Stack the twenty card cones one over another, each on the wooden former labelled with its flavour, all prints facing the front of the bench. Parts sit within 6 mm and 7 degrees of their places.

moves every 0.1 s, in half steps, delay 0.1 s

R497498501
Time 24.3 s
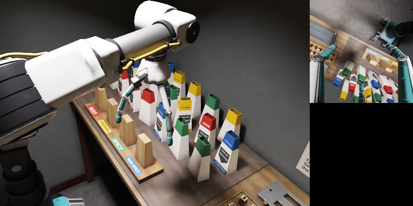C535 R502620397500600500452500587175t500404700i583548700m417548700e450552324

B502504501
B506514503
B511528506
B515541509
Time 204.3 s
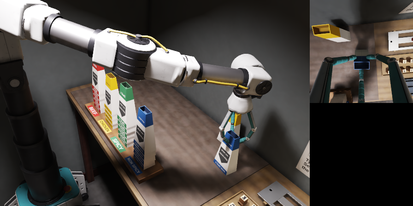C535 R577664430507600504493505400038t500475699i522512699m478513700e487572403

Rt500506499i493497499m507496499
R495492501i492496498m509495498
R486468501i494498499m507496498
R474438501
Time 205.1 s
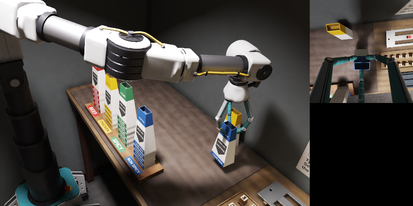C535 R571651430508600504494505400035t500477699i520511699m478513700e484566392

R397376501501494503500
R395378500
R395378500498494503500
R396376503
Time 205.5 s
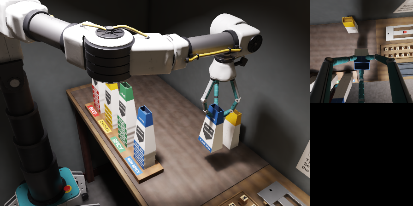C535 R555632430508600505497505400035t500477699i520511699m478513700e476558378

R396378503500494504500
R396378503
R397378501500494504500
R397378501
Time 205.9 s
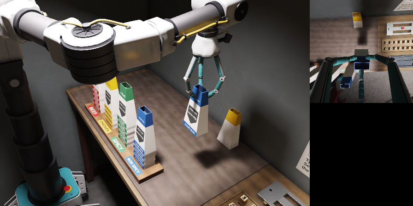C535 R539613430506600504499505400035t500477699i520511699m478513700e469554369

R397378501498494503500
R396380503
R390386501498494503500i495501499m508494497
R382402502
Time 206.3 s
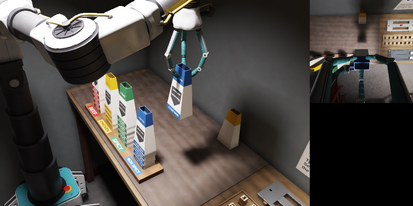C535 R524595430506600504502504400035t500477699i520511699m478513700e465550364

R376448500498496503500i495498498m508495497
R374494499
R391526500
R413536501
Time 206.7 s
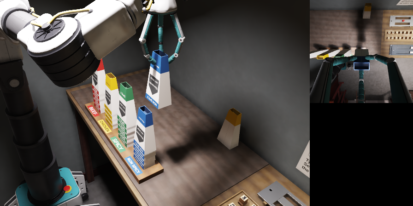C535 R505587430505600503504503400034t500477699i519510699m478513699e460549359

R445528502
hold
hold
hold
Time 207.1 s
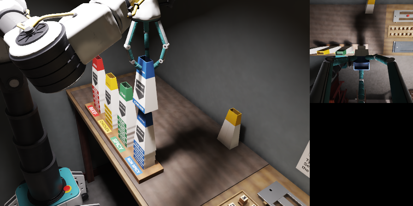C535 R497592430504600503504503400034t500477699i519509698m478513699e454550355

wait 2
R497496501500498500500
R497500501
R497524501
R496554502501500498500
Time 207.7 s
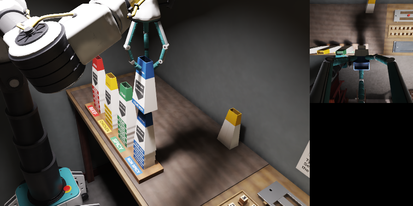C535 R497592430504600503505503400034t500477699i519509698m478513699e454550355

R496592502
R496620502
R497636501
R497642501
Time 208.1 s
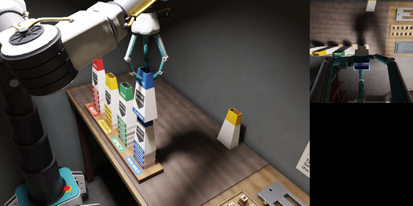C535 R497604430504600504504503400034t500477699i519509698m478513699e451550353

R496628500
R496608500
R495580501i495500499m508495498
R495554501
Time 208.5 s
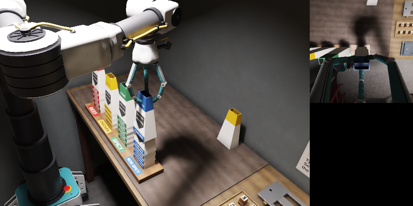C535 R497625430504600503504503400034t500477699i519509698m478513699e449551351

R496530502
hold
hold
hold
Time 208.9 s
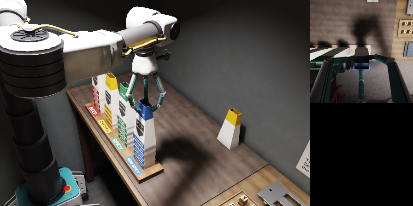C535 R497632430504600504505504400034t500477699i519510698m478513699e449551351

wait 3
R497498501
hold
hold
R497500501t500502500i497500500m504497499
Rt500499500i500500501m500500501
Ri501500500m499500500
R496498502t500498500i502501500m499501500
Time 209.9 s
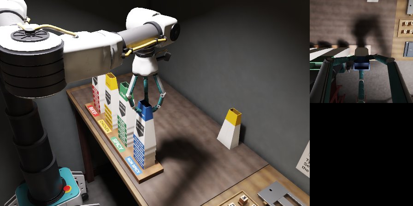C535 R497632430504600504505504400035t500477699i519510699m477513700e449551351

R496496502t500498500m499501499
R496488502t500497500i503502500m498501500
R496466502t500491500i508506500m493504500
R497440501t500486500i513509500m489507500
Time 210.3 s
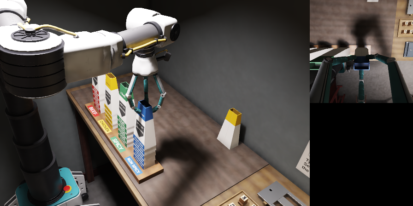C535 R497632430504600504505504400040t500474699i522511699m475514700e449551351

R497414501t500488501m491505500
R501402503
R523420512500498500500m499501500
R550448521498494499500
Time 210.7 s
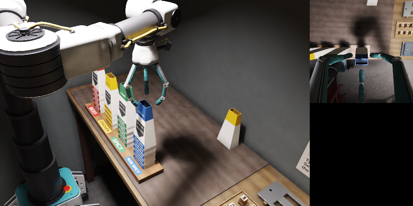C535 R497622430504600504504504400067t500460700i534519699m465520700e449550351

R583488533497482498500
R604516541496472495500
R614538547495460492500
R617550547495454490500
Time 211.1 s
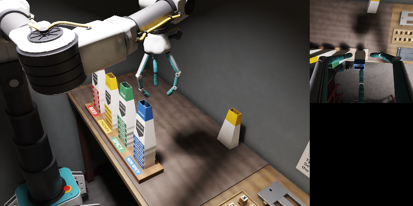C535 R508617434505600503512503401068t500460700i534519699m465520700e457552357

R617556547494452487500i501501501
R615558546495450485500e557522560
R615560546497450486500
R615560546498450485500
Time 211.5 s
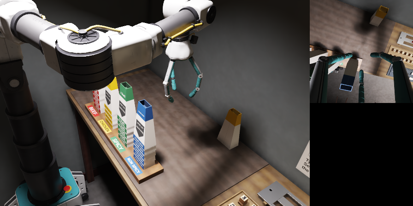C535 R525624440508600502533499406068t500460700i535520699m465520700e468557368

R616560544499450486500
R616560544499450486500
R616560544499450486500
R614560543500450484500
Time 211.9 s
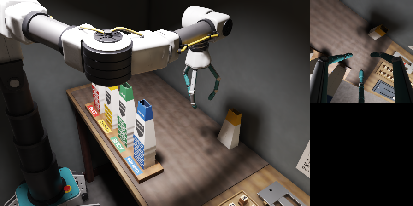C535 R546635448515599505560495420068t500460700i535520700m465520700e476560378

R616560544502450485500
R616558544502452485500
R616554544503458488500
R614546543502466489500
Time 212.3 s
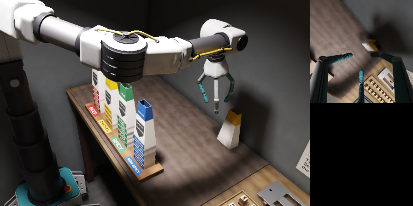C535 R565645455519598510579491439068t500460700i535520700m465520700e483566391

R598534538502478492500
R576522529501488494500
R544510520
R520502510
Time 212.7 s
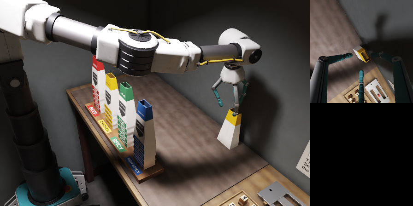C535 R582652462521597514587489451068t500460700i535520700m465520700e489570408

hold
hold
hold
hold
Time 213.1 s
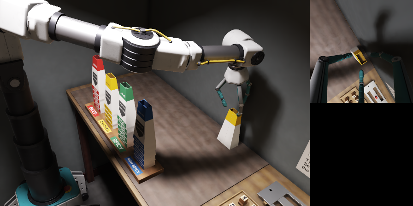C535 R585653463522597514587487452068t500460700i535520700m465520700e490571412

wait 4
R494494499
hold
hold
hold
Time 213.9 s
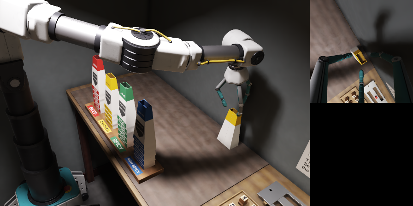C535 R585652463522597514587487452068t500460700i535520700m465520700e489571412

hold
R496532502t500503500i497498500m503498500
R495564501500502500500t500509500i492496500m507495500
R495576501t500512500i489494500m511494500
R495562501t500513500i489494500m511494500
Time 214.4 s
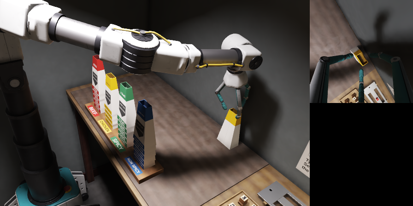C535 R585658463522597514587488451058t500466700i531518700m469517700e489572413

R495534501t500503499i497498499m503498499
Rt500507498i492495498m508495498
Rt500503500i496497500m504498500
Rt500504499i495497499m505498499
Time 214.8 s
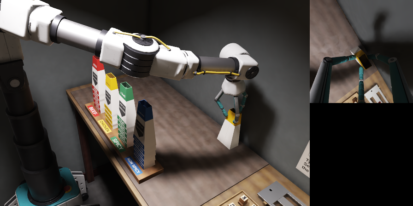C535 R585664463522597514586488451039t500475699i523513699m478512699e489576415

Rt500504499i493496498m505498499
R495494501
R484472504t500505500i492495498m506497499
R468442507500502500500
R439416512500514500500
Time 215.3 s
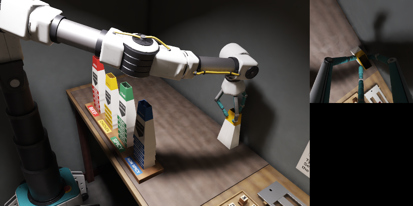C535 R585664463522597514586488451036t500477698i523514699m480510699e489576414

R412402515500530500500
R391404523499552502500t500503499
R382406525499572502500i492495498
R380412528500586504500
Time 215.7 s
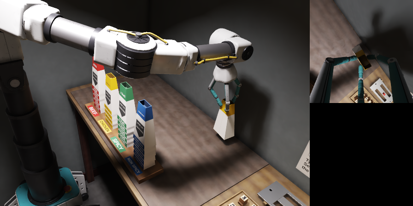C535 R574651465524596511579487440033t500478699i522513699m481508699e487569402

R383414528500594504500e499458483
R385416529500596504500
R386418527500598504500
R386418527500598504500
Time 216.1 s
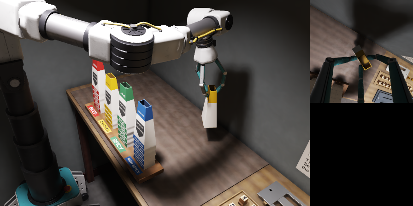C535 R556638469525597500544488411033t500479699i522514699m481508699e486562397

R387418525501600503500
R390416525501600503500
R390418525499600502500
R389416526501598503500e513470533
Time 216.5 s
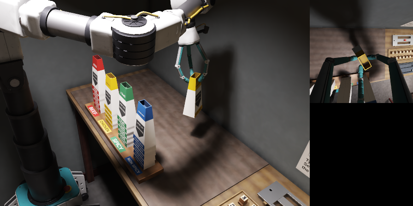C535 R539625472520597488493490401033t500479699i522514699m481508699e487559399

R390416525501598503500e512452531
R390416525501598503500
R389418522501598503500i493494498m505501499
R389418522501600503500e499412513
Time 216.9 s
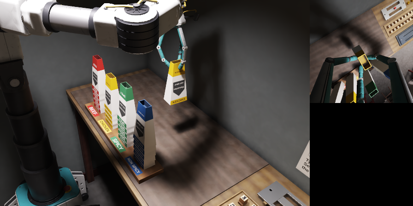C535 R521613475510598481444490418033t500479699i522514699m481508699e489553405

R391418523502600501500e491388507
R392416521500600500500e485378498
R388418519502600501500e483406494
R389418518502600501500e484432492
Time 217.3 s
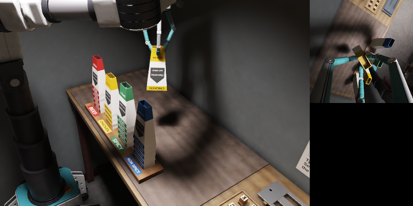C535 R504600479500598480410491457033t500479699i523513699m482509699e489538407

R388420519502600501500
R384428519502598501500
R377442522502594501500
R373478522500578500500
